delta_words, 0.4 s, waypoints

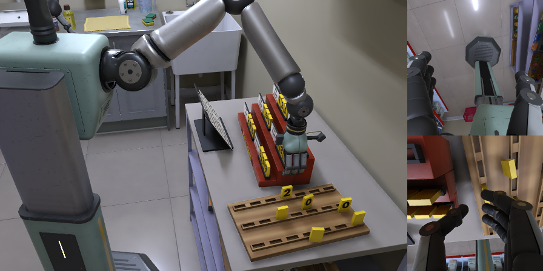R 279 751 889, 1 100 0, 13 0 -99, 20, tips 0 -20 145, 23 18 147, 0 18 147, -23 18 147. L -554 456 1289, 0 100 0, 100 0 -9, 126, tips 0 76 145, 23 -74 147, 0 -74 147, -23 -74 147. Base. Camera 890, 0 57 82, 100 0 0

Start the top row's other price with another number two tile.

R left 4 down 34 near 27 ccw 7 open 1t500500500i500501500m500500500r500501500 L right 0 B500500501
